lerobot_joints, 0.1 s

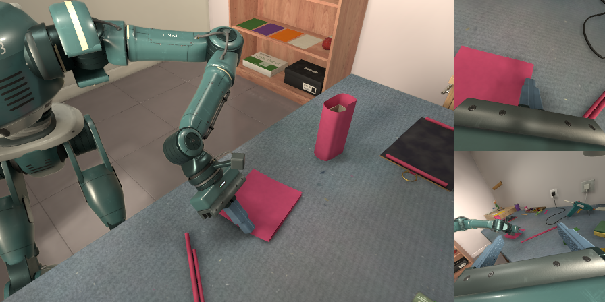R joints 18 14 -8 133 -113 67 -14, 419 -39 223, 45 89 -7, 88 -46 -10, 110. L joints 67 73 -86 118 -149 72 88, 490 389 16, 59 34 -73, 49 -87 0, 0. Torso joints 252. Camera 829 185 567, -68 33 -66, 46 89 -3
{"right_j1.pos": 18.1, "right_j2.pos": 13.9, "right_j3.pos": -7.9, "right_j4.pos": 133.4, "right_j5.pos": -112.8, "right_j6.pos": 66.7, "right_j7.pos": -13.9, "right_grip.pos": 100, "left_j1.pos": 67.3, "left_j2.pos": 72.7, "left_j3.pos": -85.8, "left_j4.pos": 118.3, "left_j5.pos": -148.7, "left_j6.pos": 72.0, "left_j7.pos": 88.3, "left_grip.pos": 0, "t1.pos": 252.1}

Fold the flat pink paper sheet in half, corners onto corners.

{"right_j1.pos": 18.3, "right_j2.pos": 13.8, "right_j3.pos": -8.0, "right_j4.pos": 133.2, "right_j5.pos": -112.9, "right_j6.pos": 66.8, "right_j7.pos": -13.8, "right_grip.pos": 100, "left_j1.pos": 67.3, "left_j2.pos": 72.6, "left_j3.pos": -85.8, "left_j4.pos": 118.1, "left_j5.pos": -147.8, "left_j6.pos": 72.0, "left_j7.pos": 87.8, "left_grip.pos": 0, "t1.pos": 251.7}
